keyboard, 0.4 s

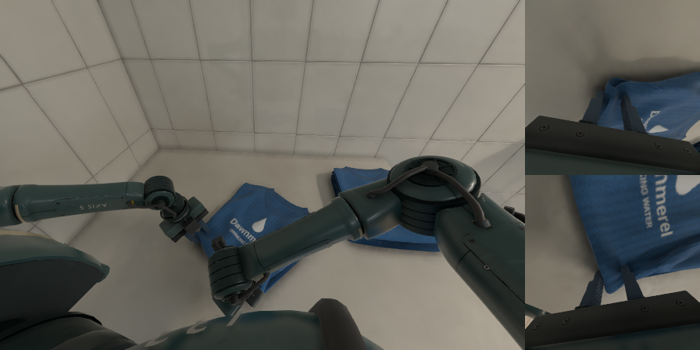R -32 506 171, 9 97 21, 66 -22 72, 32. L -187 506 320, 22 97 10, 67 -22 71, 32. Base. Head 18 40. Camera 1340, 0 64 77, 100 0 0

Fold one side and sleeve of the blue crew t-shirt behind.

R> r1 z8 L> r1 s1 z8
